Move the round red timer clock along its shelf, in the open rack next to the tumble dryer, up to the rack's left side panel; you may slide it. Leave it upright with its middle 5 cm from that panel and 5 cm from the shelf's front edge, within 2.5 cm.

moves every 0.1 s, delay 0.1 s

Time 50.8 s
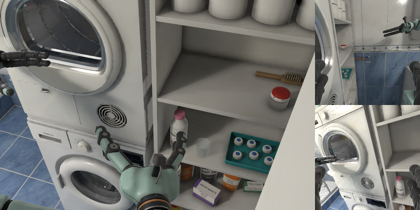C543 R487630373485512598594532510152t500408677i515590678m485590678e411602313 L394646455594507468468496405152t500592677i515409678m485409678e303603401

hold
R505501503499500500500t500504500i500497500m500497500
R512503507498499500500t500507500i500493500m500493500
R522505513496499500500t500510500i500490500m500490500
R532506518494499499500t500510500i500490500m500490500
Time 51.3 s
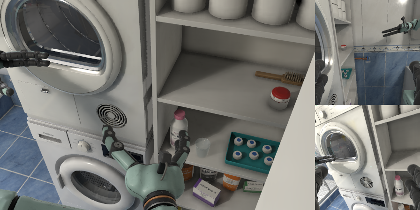C543 R490631375484514598594532510148t500414677i515585679m485585679e414601314 L394646455594507468468496405152t500592677i515409678m485409678e303603400

R540508523493499499500t500509500i500490500m500490500
R544509527492499499500t500507499i500490499m500490499
R546509528491500499500t500506499i500490499m500490499
R547508528491501498500t500506500i500490500m500490500e541496518
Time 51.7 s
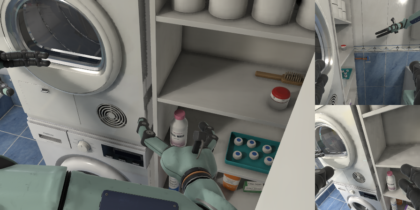C543 R508635385482526595594532510123t500425677i515571678m485571678e432597319 L394646455594507468468496405152t500592677i515409678m485409678e303603400

R547509528491502497500t500507500i500490500m500490500
R547509529492503497500t500508500i500495500m500495500
R546509529492503497500t500508500i500495500m500495500
R545508529491504497500t500503500i500499500m500499500
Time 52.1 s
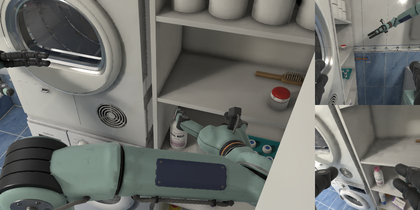C543 R528640398483539591595530505105t500434677i515561678m485561678e451596325 L394646455594507468468496405152t500592677i515409678m485409678e303603400

R545508530491505497500t500502501i500493500m500493500
R545509530491505496500t500498500i500498500m500498500
R545510530490506496500t500502500
R544510531490507496500t500503500i500499500m500499500
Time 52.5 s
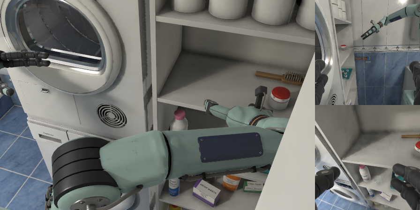C543 R548644411489552585597526497099t500435677i515557678m485557678e468600327 L394646455594507468468496405152t500592677i515409678m485409678e303603400

R543509532491507495500t500510500i500494500m500494500
R543510532491508494500t500503500i500501500m500501500
R543511533491509494500
R542511534490510494500
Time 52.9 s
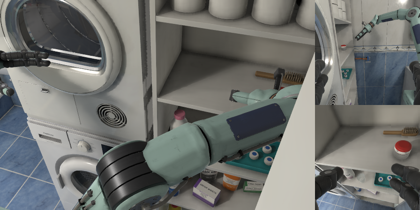C543 R567649424500564577597518484091t500442677i515556678m485556678e485606331 L394646455594507468468496405152t500592677i515409678m485409678e303603400

R541512534490510494500
R540512534491511494500
R537512532492511494500
R531510528493510494500
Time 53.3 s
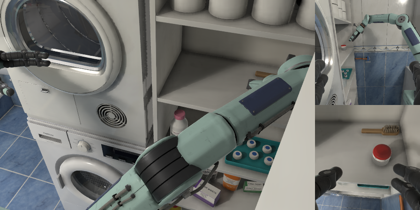C543 R585655439515574566595508469095t500440677i515558678m485558678e501616342 L394646455594507468468496405152t500592677i515409678m485409678e303603400

R522508520494508495500
R514504513496505497500
R508501506498503498500
R504500502
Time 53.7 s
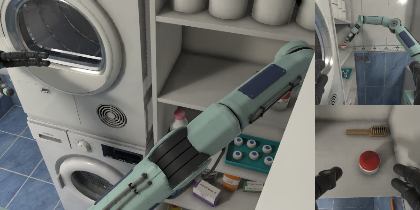C543 R594658447524578558592501460095t500440677i515558678m485558678e507624354 L394646455594507468468496405152t500592677i515409678m485409678e303603400

hold
hold
R500501501
R501506503
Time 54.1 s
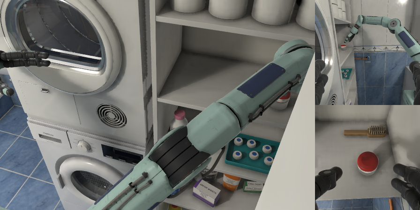C543 R594658447525578558591500460095t500440677i515558678m485558678e507624355 L394646455594507468468496405152t500592677i515409678m485409678e303603400

R503512506
R505518511
R507523514
R507526515
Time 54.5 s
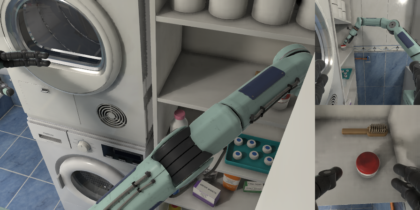C543 R596664450525578557591500460095t500440677i515558678m485558678e509626357 L394646455594507468468496405152t500592677i515409678m485409678e303603401

R507526516t500501500i500498500m500498500e510514507
R507524515t500504500i500495500m500495500
R506521512
R504514508i500495500m500495500
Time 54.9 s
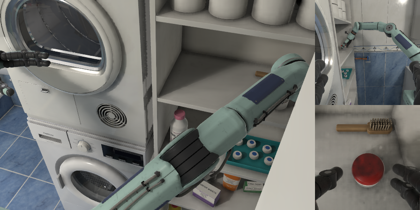C543 R599675457525578557592500460091t500442677i515555678m485555678e513632361 L394646455594507468468496405152t500592677i515409678m485409678e303603400

R502508505t500503500
R501503502
R501501501t500499500
R500500500t500503500i500497500m500497500
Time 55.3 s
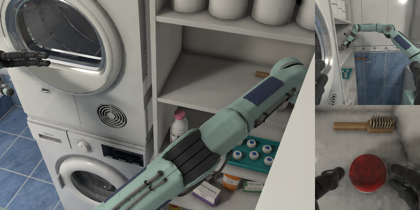C543 R600678459525578558591500460084t500445677i515552678m485552678e514634363 L394646455594507468468496405152t500592677i515409678m485409678e303603400

Rt500501500i500499500m500499500
Rt500502500i500498500m500498500
hold
Rt500504500i500495500m500495500
Rt500508500i500492500m500492500
Rt500510500i500490500m500490500
Rt500511500i500489500m500489500
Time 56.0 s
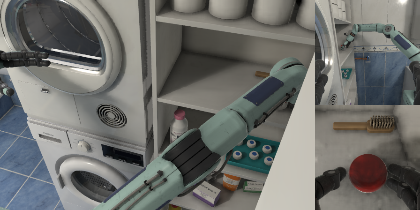C543 R600678459525578558591500460074t500450677i515547678m485547678e514634363 L394646455594507468468496405152t500592677i515409678m485409678e303603400

Rt500506500i500495500m500495500
Rt500505500i500495500m500495500
Rt500503499i500498499m500498499
Rt500509498i500494499m500493499
Rt500514497i500490498m500490498
Rt500514497i500490498m500489498
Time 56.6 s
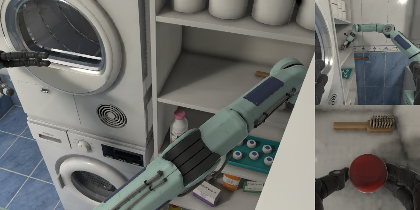C543 R600679459525578558591500460055t500460677i515537678m485538678e514634363 L394646455594507468468496405152t500592677i515409678m485409678e303603400

Rt500515497i500489498m500488498
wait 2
R494495501500498500500
R487491503500496500500
R476491505500493500500
R465494506500490500500
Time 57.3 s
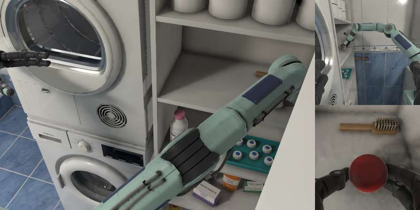C543 R596676460523578559593500463054t500461677i515537678m485538678e513633362 L394646455594507468468496405152t500592677i515409678m485409678e303603400

R458497508500487500500
R453498509500485500500
R451500510500485500500
R451500510500485501500
